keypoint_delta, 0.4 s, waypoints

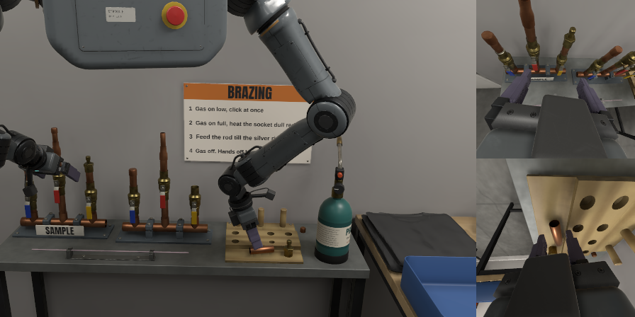R 68 659 1206, 33 94 7, -21 0 98, 40. L -496 466 1212, 14 62 77, 98 0 -18, 94. Base. Camera 1472, 1 32 95, 100 -3 0

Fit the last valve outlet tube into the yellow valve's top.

R500511499499501500499501500 L502500500496501502495498499 B500500500
